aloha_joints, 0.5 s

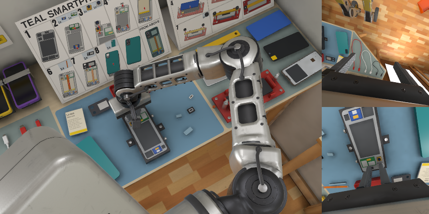R joints 86 38 -109 99 -97 69 -114, 437 -164 51, 0 0 -100, 7 100 0, 21. L joints -20 126 33 129 -58 76 -129, 319 248 288, 0 0 -100, 0 100 0, 110. Torso joints 437. Base. Camera 72 -38 981, 33 -21 -92, -54 -84 0
[-0.350, 2.202, 0.573, 2.245, -1.016, 1.318, -2.249, 1.00, 1.493, 0.666, -1.907, 1.720, -1.699, 1.203, -1.985, 0.19, 0.437, 0.000, 0.000, 0.000]

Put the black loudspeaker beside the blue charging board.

[-0.350, 2.202, 0.573, 2.245, -1.016, 1.318, -2.249, 1.00, 1.516, 1.062, -1.952, 1.926, -1.756, 1.179, -2.184, 0.31, 0.437, 0.000, 0.000, 0.000]
